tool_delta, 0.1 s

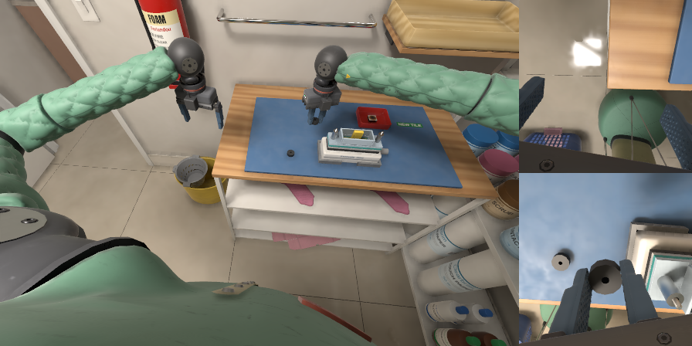R 199 540 604, 0 100 0, 98 0 22, 28. L -184 497 551, 0 100 0, 96 0 -29, 110. Base. Camera 695, 0 82 57, 100 0 0

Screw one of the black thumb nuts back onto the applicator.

R473534472500500478490 L500500500 B500500500
